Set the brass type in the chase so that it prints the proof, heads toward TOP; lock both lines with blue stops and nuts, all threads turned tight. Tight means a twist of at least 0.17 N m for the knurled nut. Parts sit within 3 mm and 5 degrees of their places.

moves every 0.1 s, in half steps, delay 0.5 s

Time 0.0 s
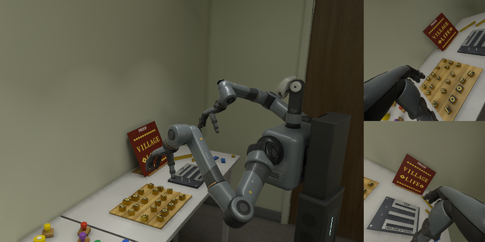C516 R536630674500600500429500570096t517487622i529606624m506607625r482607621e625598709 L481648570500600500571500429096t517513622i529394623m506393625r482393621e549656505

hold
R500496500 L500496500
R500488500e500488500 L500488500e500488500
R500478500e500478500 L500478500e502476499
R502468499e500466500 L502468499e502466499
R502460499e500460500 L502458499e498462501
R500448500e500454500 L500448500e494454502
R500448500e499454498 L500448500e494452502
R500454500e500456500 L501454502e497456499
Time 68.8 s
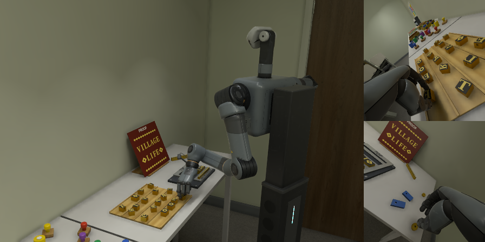C516 R586675754498600501410498544016t517531624i525563625m506563625r487541567e680577721 L503698615498600497540504592010t516473623i525437625m506456572r487460564e564640567

L499470502500502500500
L502450510500512500500m500500497r500499498
L508436525503524500500
L516450555504538498500
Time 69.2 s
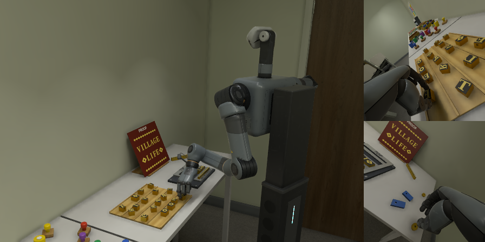C516 R586675754498600501410498544016t517531624i525563625m506563625r487541567e680577721 L503698615497600497540504592010t516473623i525437625m506456568r487460560e564640567

L523472585503550497500m500499498r500499499e462510505
L526490600503554497500e455516517
L526498603503554497500e455516525
L528502604501554496500
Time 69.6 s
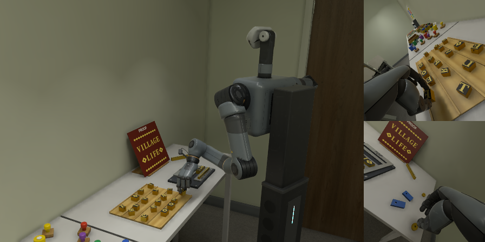C516 R586675754498600501410498544016t517531624i525563625m506563625r487541567e680577721 L504690617497600498545503589010t516473623i525437625m506456565r487459558e564639566

L529502603501554496500
L529502603502556494500
L529502603502556494500
L528502604502554494500e457510548
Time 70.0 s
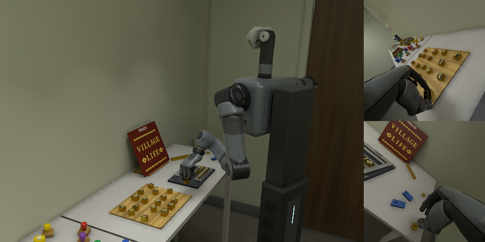C516 R586675754498600501410498544016t517531624i525563625m506563625r487541567e680577721 L509685635499600500574501567011t516473623i525437625m506455563r486458557e558641567

L528502604502554494500e456508552
L526508597502550494500e463504550
L523516585501546496500e470502545
L516522555501532496500e478500526
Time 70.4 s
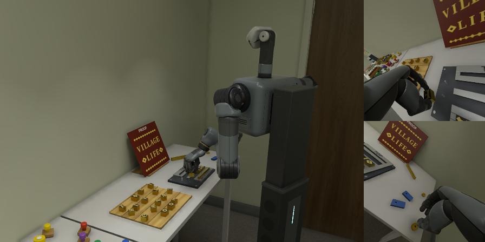C516 R586675754498600501410498544016t517531624i525563625m506563625r487541567e680577721 L515685657502600500595498531011t516473623i525437625m506455563r486458557e549644575

L507524526503518497500
L501516508501508498500
hold
L500500500
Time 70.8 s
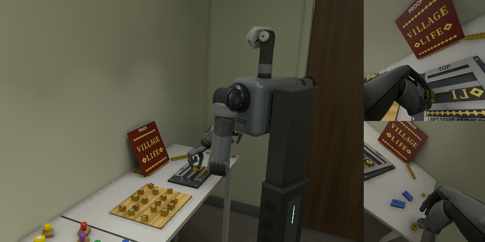C516 R586675754498600501410498544016t517531624i525563625m506563625r487541567e680577721 L521687678505600498600495494011t516473623i525437625m506455563r486458557e541646586

hold
hold
L502502501503500500500
L502506501503498500500
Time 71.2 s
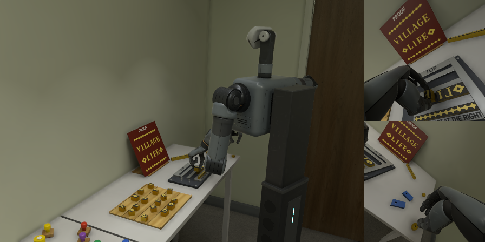C516 R586675754498600501410498544016t517531624i525563625m506563625r487541567e680577721 L523691684506600497598493481011t516473623i525437625m506455563r486458557e537646590

L501510498t504489497
L500510500
L500512500
L502512501
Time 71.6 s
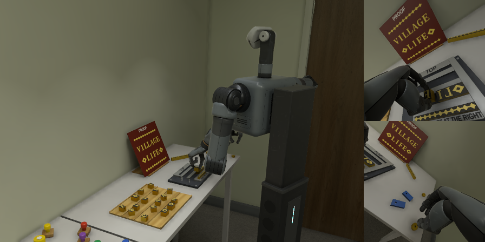C516 R586675754498600501410498544016t517531624i525563625m506563625r487541567e680577721 L523691684507600498598493481011t516473623i525437625m506455563r486458557e537646590

L500510503
L497506503
L499506502502500501500
L503508503505500507500
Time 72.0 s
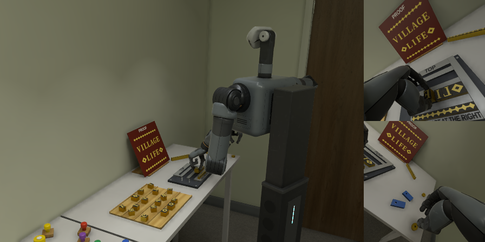C516 R586675754498600501410498544016t517531624i525563625m506563625r487541567e680577721 L523693684507600499598493482011t517473623i525437625m506455563r486458557e538646590

L504510501505500512500
L506510500505500512500
L506508500505500509500
L503504500503500505500
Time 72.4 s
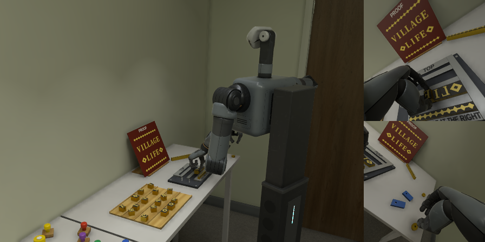C516 R586675754498600501410498544016t517531624i525563625m506563625r487541567e680577721 L523696684507600499598493482011t517474623i525437625m506455563r486458557e538646590

hold
hold
Lt502494499i500506498
Lt500499500i500501500
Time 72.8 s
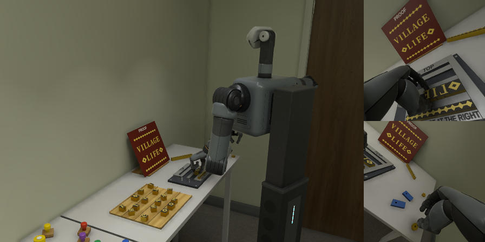C516 R586675754498600501410498544016t517531624i525563625m506563625r487541567e680577721 L524698684499600503598501481011t516473623i525437625m506455563r486458557e538646589

Lt500501500i500499500
Lt500502500i500499500
Lt500502500i500498500
Lt500503500i500498500
Lt501504500i500497500
Lt501505500i500498500
hold
Lt501504500
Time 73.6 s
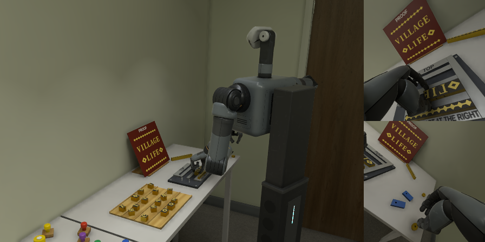C516 R586675754498600501410498544016t517531624i525563625m506563625r487541567e680577721 L524698684498600504598503481013t515475623i525435625m506455563r486458557e538646589

hold
hold
Lt500504501
hold
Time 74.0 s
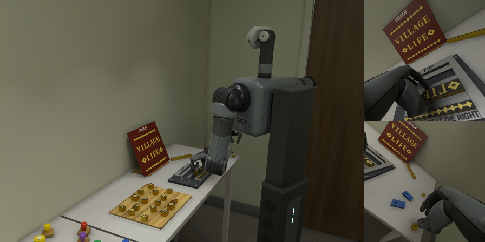C516 R586675754498600501410498544016t517531624i525563625m506563625r487541567e680577721 L524698684498600504598503481017t516477623i525432625m506455563r486458557e538646589

Lt499504501
hold
hold
hold
Lt499504501
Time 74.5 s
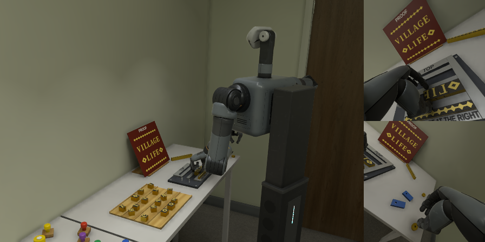C516 R586675754498600501410498544016t517531624i525563625m506563625r487541567e680577721 L524698685498600504598503481017t517477623i525432625m506455563r486458557e538646589

hold
hold
Lt499505500
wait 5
Lt498505500
hold
hold
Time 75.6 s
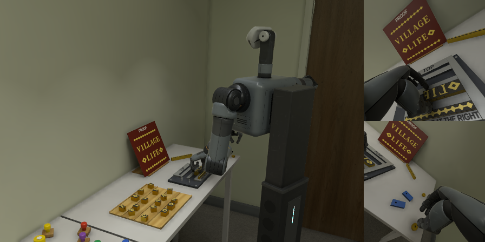C516 R586675754498600501410498544016t517531624i525563625m506563625r487541567e680577721 L524698685498600504598503482018t516478623i525432625m506455563r486458557e538646589

hold
hold
hold
Lt499505500
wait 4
Lt499505501
hold
hold
Lt500505501
hold
hold
L501490498
L501474498
L496454483
L487438466499502502500
L476450438496504502500t500496500i500499500m500501505r500501504e481490442
L465474414496504502500t501494500m500500506r500502506e474480418
L460492401496504502500m500499507r500502508e479472404
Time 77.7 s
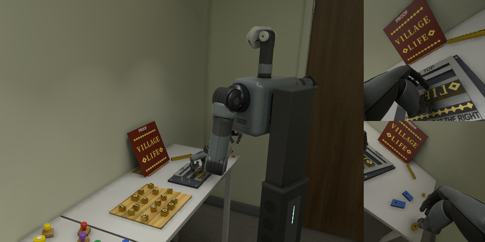C516 R586675754498600501410498544016t517531624i525563625m506563625r487541567e680577721 L524696685498600504598503481020t516480624i525432625m506455563r486458557e538646589

L460498401496504502500m500500506e481462401
L462500403495504503500m500500505r500500504e482452404
L462500403495504503500m500501504e482442404
L462500403496504502500e483434405
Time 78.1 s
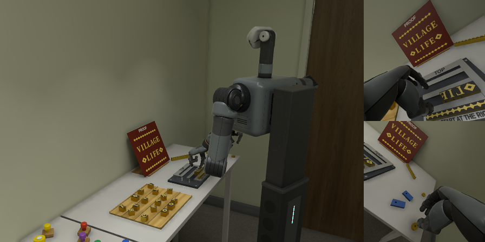C516 R586675754498600501410498544016t517531624i525563625m506563625r487541567e680577721 L520686675497600502598503479021t516481624i525432625m506456565r487458558e536645582

L463500401496506502500r500500501e485424409
L460498401496506502500m500500501e484416416
L460498401495504503500e483406423
L462500403496504505500e486400433
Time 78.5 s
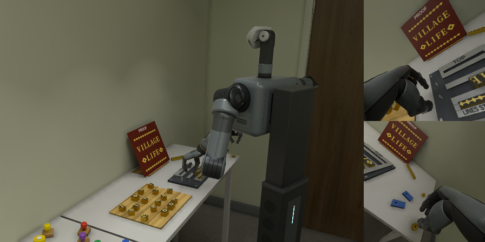C516 R586674754498600501410498544016t517531624i525563625m506563625r487541567e680577721 L512685653496600499597504476017t516477624i525431625m506456573r487460565e532637560

L462500403496504505500e488396443
L463504407496504502500e489400454
L467510415496504502500e493414468
L476518438e500448482
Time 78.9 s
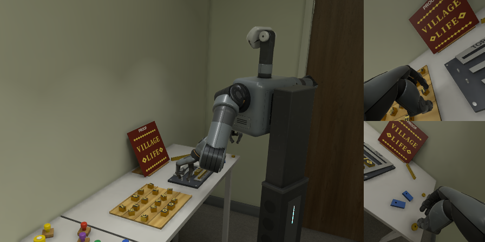C516 R586675754498600501410498544016t517531624i525563625m506563625r487541567e680577721 L503685632495600497596504472017t516477624i525431625m506456575r487460567e528620541

L486526467e502486494
L495520488499500502500
hold
L500502500
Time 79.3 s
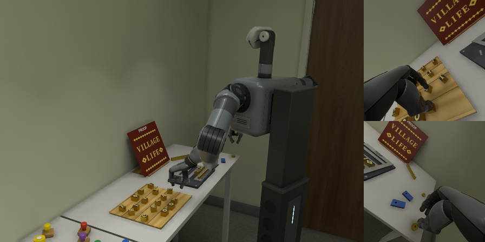C516 R586675754498600501410498544016t517531624i525563625m506563625r487541567e680577721 L495685611493600494595505469017t516477624i525431625m506456575r487460567e525598528

hold
hold
hold
L500512500
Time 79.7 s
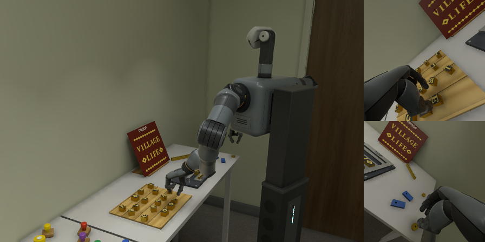C516 R586675754498600501410498544016t517531624i525563625m506563625r487541567e680577721 L493689604492599493595505468017t516477624i525431625m506456575r487460567e525592526

L501522498500498500500
L503530500500496500500
L503532500500496497500
L502528501
L500522500500500500500
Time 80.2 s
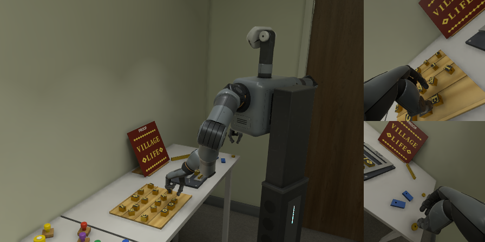C516 R586675754498600501410498544016t517531624i525563625m506563625r487541567e680577721 L493690604492599493595505468017t516477624i525431625m506456575r487460567e525592526

L500518500
L500514500
L500508500
L500502500
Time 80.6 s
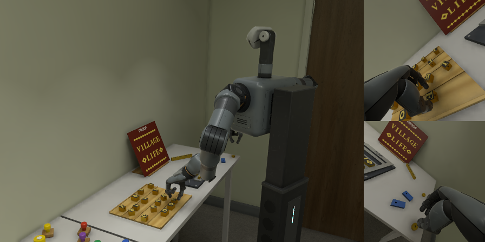C516 R586675754498600501410498544016t517531624i525563625m506563625r487541567e680577721 L493696604493600493595504470017t516477624i525431625m506456575r487460567e527598527

hold
Lt500496500i499504500
Lt500494500i499507500
Lt500494500
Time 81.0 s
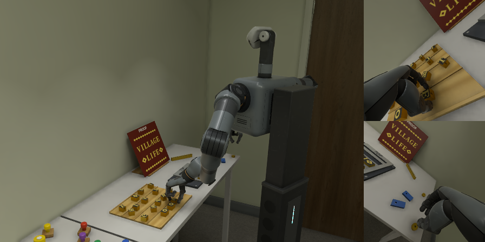C516 R586675754498600501410498544016t517531624i525563625m506563625r487541567e680577721 L493700604493599493595505470017t516477624i525431625m506456575r487460567e528601528

Lt500494500i499507500
Lt501498499i500503499
Lt501495498i499507497m500500499r500500499
Lt501491497i499510496m500500497r500500497
Lt501488497i499511496
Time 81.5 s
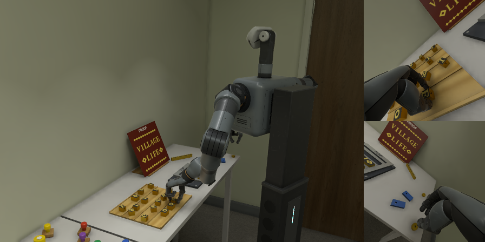C516 R586675754498600501410498544016t517531624i525563625m506563625r487541567e680577721 L493700604493599493595505470011t516473624i525436625m506456575r487460567e529601528

Lm500500497r500500497
Lm500500497r500500497
Lt503490498m500500497r500500497
Lm500500497r500500497
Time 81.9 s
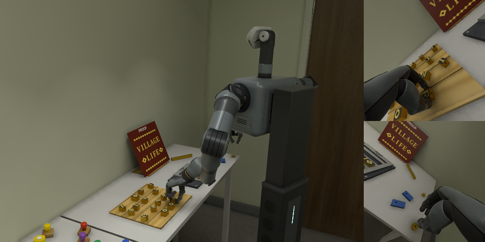C516 R586675754498600501410498544016t517531624i525563625m506563625r487541567e680577721 L493700604493599493595505470009t516472624i525439625m506456575r487460566e529601528

hold
L500498500t503489497m500500497r500499497
L500488500
L503474500e490478494
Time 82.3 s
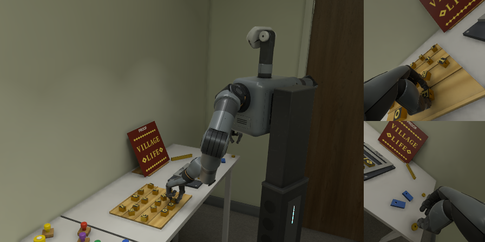C516 R586675754498600501410498544016t517531624i525563625m506563625r487541567e680577721 L493700604493599493595505470007t515471623i525439625m506456571r487460562e529601528

L506454502m500500497r500499498
L510448503500502500500
L516482509
L522524511500504500500
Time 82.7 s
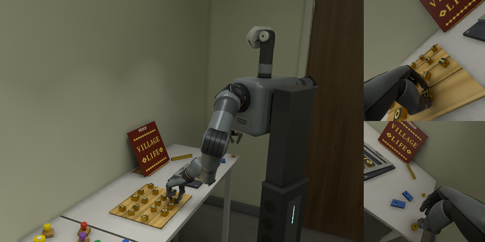C516 R586675754498600501410498544016t517531624i525563625m506563625r487541567e680577721 L493700604493599493595505470007t516471623i525439625m506456567r487459559e529601528

L516538509
L506532502
L502518501
hold
